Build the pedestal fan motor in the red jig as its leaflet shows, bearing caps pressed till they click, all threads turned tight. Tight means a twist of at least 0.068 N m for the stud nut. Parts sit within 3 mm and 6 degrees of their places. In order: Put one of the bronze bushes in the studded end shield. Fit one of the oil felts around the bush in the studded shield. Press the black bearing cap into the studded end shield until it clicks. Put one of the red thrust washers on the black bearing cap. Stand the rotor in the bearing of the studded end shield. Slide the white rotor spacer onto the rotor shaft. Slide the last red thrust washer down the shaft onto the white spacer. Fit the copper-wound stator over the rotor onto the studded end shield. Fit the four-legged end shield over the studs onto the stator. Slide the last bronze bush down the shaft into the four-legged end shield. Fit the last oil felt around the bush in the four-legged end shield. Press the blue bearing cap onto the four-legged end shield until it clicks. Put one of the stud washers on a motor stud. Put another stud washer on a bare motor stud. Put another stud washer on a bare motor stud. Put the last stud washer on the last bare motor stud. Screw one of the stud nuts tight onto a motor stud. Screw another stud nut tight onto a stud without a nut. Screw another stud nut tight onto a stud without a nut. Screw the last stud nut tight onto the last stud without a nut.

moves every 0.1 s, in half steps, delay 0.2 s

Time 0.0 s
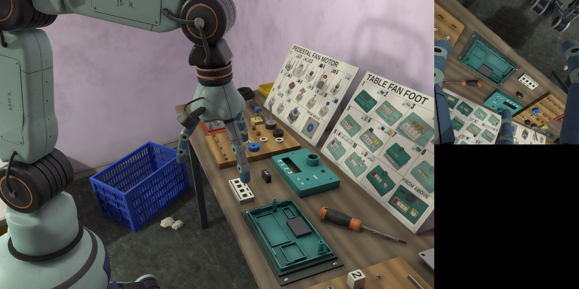C530 R493583385501600500456500590142t500418647i571541647m429541647e410508408

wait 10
B501501499
B503505498
B506511495
B510516492
B513521490
B515525489
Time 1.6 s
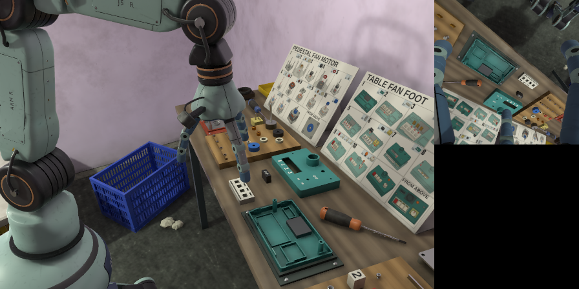C530 R493583386501600500456500590142t500418647i571541647m429541647e410508410

B517528487
B519531485
B521534484
B521535484
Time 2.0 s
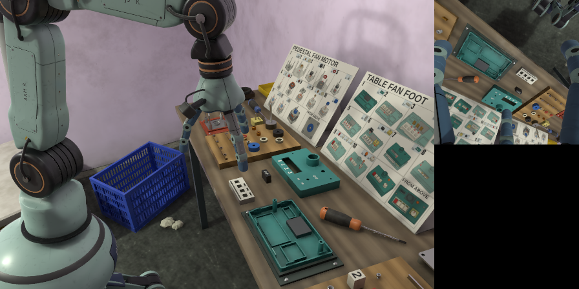C530 R494583396501600500459500591142t500418647i571541647m429541647e411508422

B522536483
B522535483
B522535483
B520533484
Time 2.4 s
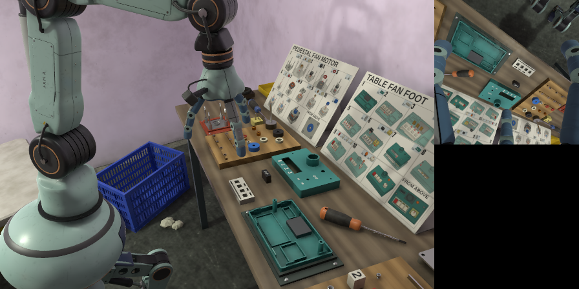C530 R495583410501600500465500594142t500418647i571541647m429541647e414508443

B518530485
B517527487
B515524489
B512520491
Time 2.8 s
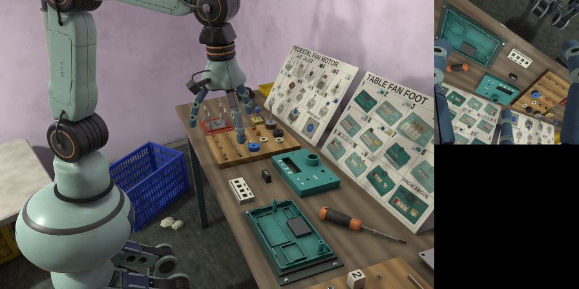C530 R496583421501600500469500595142t500418647i571541647m429541647e417508455

B509515493
B506510495
hold
hold
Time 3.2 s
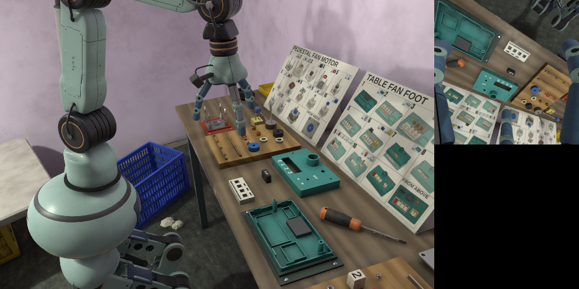C530 R498583429501600500471501596142t500418647i571541647m429541647e419508465

hold
hold
hold
hold
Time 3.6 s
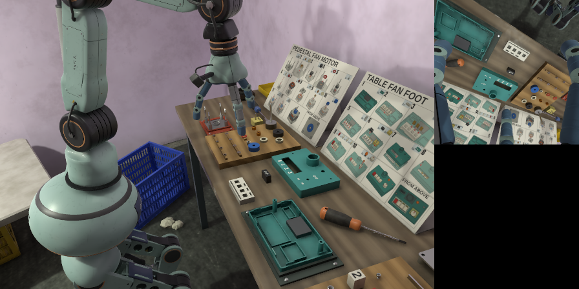C530 R498583429501600500472500596142t500418647i571541647m429541647e420508466

hold
R496502514500502500500
R494502534500506500500
R487502556500508500500
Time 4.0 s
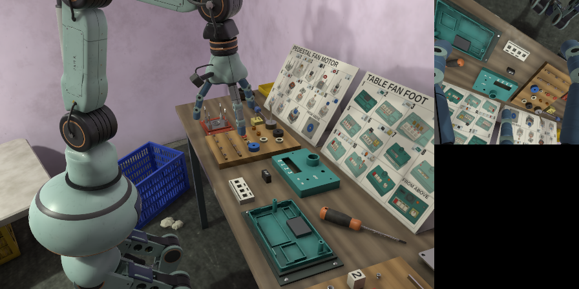C530 R498583429501600500472500596142t500418647i571541647m429541647e420508466

R483504574500510500500
R481506588500514500500
R479506598500516500500
R479506600502516500500
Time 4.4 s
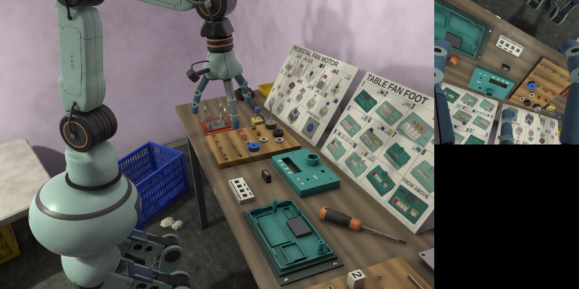C530 R495583441501600499477501597142t500418647i571541647m429541647e414507469

R479508600502514502500
R479508598502514502500
R479506600502516500500
R479506600502516500500
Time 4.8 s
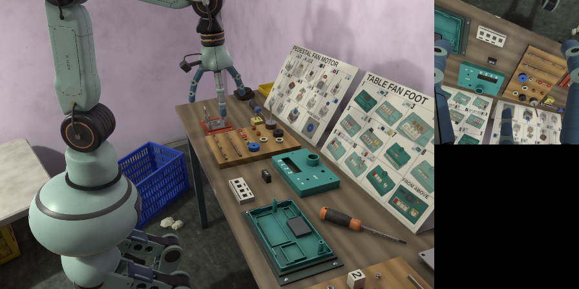C530 R491585462501600499489501599142t500418647i571541647m429541647e406506470

R479506600502516500500
R479508600502516500500
R479508600502514500500
R481508600502514502500
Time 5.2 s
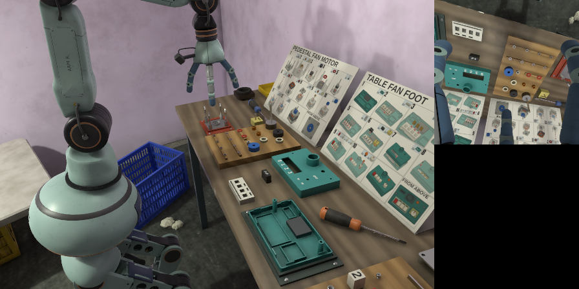C530 R486587487501600499503501600142t500418647i571541647m429541647e403505467

R481508600504516502500
R481506598504516500500
R479506598502514500500
R481506592502514500500
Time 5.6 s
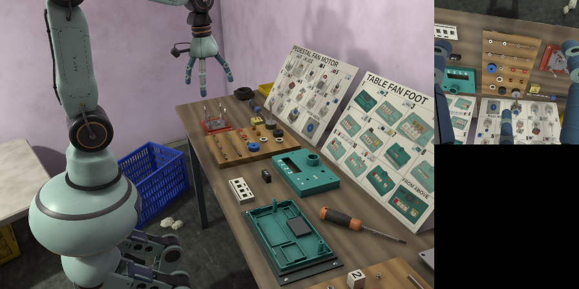C530 R482588506500600499513501599142t500418647i571541647m429541647e407506467

R485506582502512500500
R489506560502508502500
R492504540502506502500
R496502520
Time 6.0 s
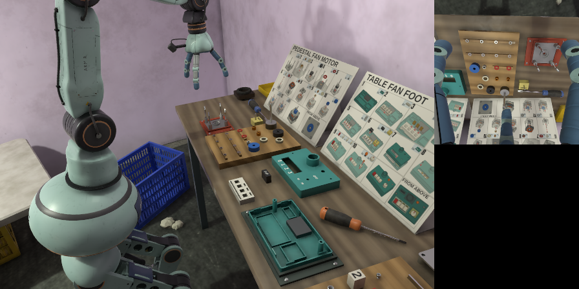C530 R477589526501600499523501597142t500418647i571541647m429541647e413507471

hold
hold
hold
R502502500t500512500i490494500m510494500
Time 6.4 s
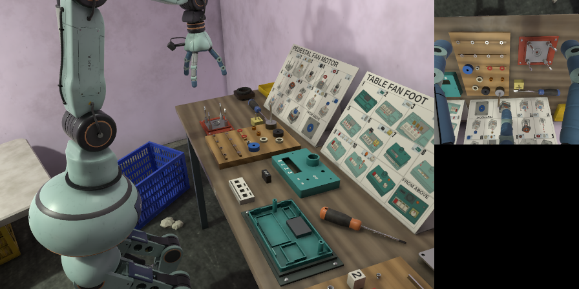C530 R476590531500600500526500597142t500418647i571541647m429541647e415508473

R506504498
R508506498t500511499i491495499m509495499
R508506500t500507499i491495499m509495499
R510508500t500506500i490495500m510495500
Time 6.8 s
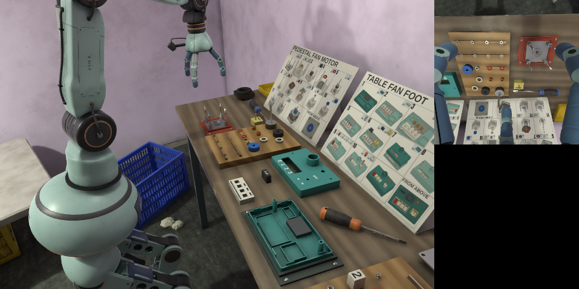C530 R477590531500600500526500597129t500428647i563536647m437536647e416508473

R512510498t500505500i489494500m510494500
R514512498t500506500i489494500m511494500
R514514498t500507500i490494500m510494500
R516516498t500508500i490494500m510494500
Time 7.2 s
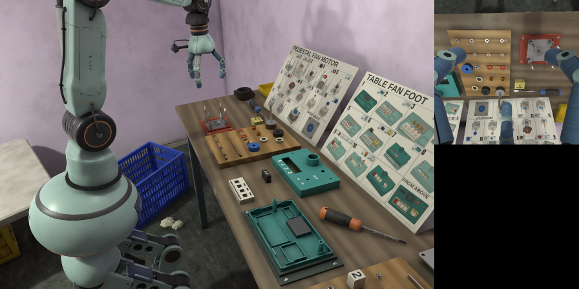C530 R479592531500600500526500597107t500436647i552530647m448530647e417508474

R518518498t500508500i490494496m510494496
R522520498t500509500i490494493m510494493
R522522496t500509500i489494488m511494488
R522522496t500510499i489494490m511494490
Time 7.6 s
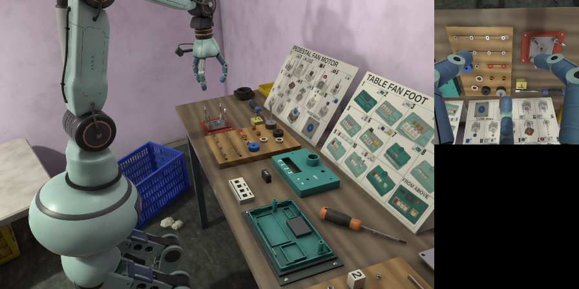C530 R483596530499600500526500597078t500446647i538522645m462522645e421509477

R524522498500500500500t500512493i490494493m510494493
R524522498t500512490i491494497m509494497
R524522498500500502500t500512488i494496499m506497499
R522522496t500511492i496497499m505497499
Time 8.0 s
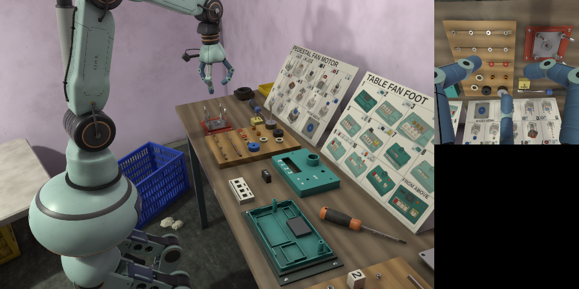C530 R488600530499600500526500597053t500458645i526515634m474515634e424511479

R522524498t500508496i498499500
R522522498t500506499
R524522496t500505500
R524522496t500502500
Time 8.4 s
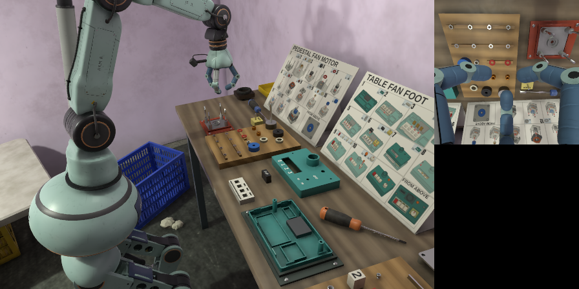C530 R493606529498600500526501597032t500473633i520511633m481511632e429513482

R524524498t500503500
R522524498500498500500
R522522498
R524522498500500500500
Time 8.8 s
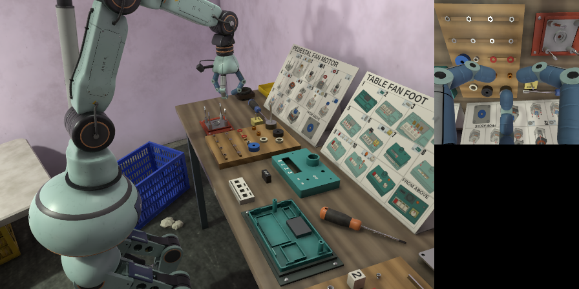C530 R499611529498600500526501597029t500477633i519511633m481511632e434516484

R524524496
R524522496
R522522498
R522524498500500500500
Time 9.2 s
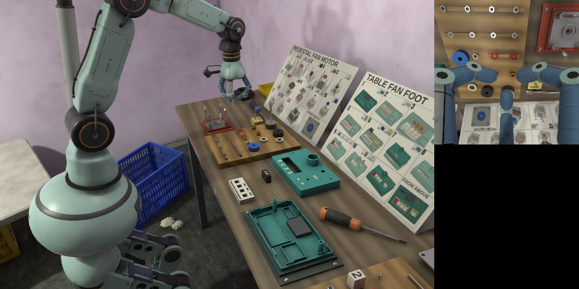C530 R503616528498600500525501597028t500478633i519511633m481511632e438518486

R522524498
R524522498
R522524496
R522524496500500500500
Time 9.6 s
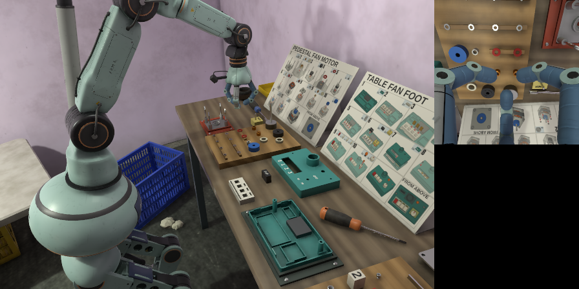C530 R508621528497600500525501597028t500478633i519511633m481511632e442521488

R522522498
R524522498
R524524498
R522524496
